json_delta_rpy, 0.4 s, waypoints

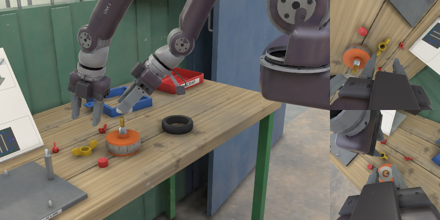R 506 125 935, 56 39 -73, 58 -82 1, 39. L 582 195 909, 24 0 -97, 95 23 23, 50. Base. Camera -71 905 1312, 46 -80 -38, -87 -50 -1

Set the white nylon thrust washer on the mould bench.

{"right": {"position": {"x": -57.0, "y": -45.4, "z": 32.5}, "rotation": {"roll": -0.1, "pitch": 0.5, "yaw": -0.7}, "grip": 0.32}, "left": {"position": {"x": -39.6, "y": -25.7, "z": 21.5}, "rotation": {"roll": 3.4, "pitch": -10.8, "yaw": -11.1}, "grip": 0.55}, "base": {"forward": 0.0, "left": -0.1, "turn_left": 0.0}}
